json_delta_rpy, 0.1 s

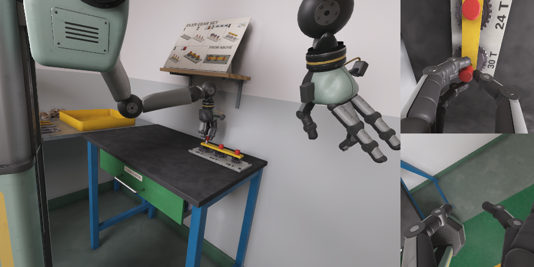R 478 -426 1066, 42 -3 -91, -9 -100 -1, 50, tips 0 -35 145, 23 102 129, 0 33 147, -23 103 129. L 591 194 878, 12 3 -99, -94 -32 -12, 19, tips 0 17 145, 23 -4 146, 0 -20 148, -23 -2 146. Base. Camera 36 -644 1153, 51 82 -25, 86 -49 11

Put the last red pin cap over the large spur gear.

{"left": {"position": {"x": 0.0, "y": -0.7, "z": -1.9}, "grip": 0.03}}
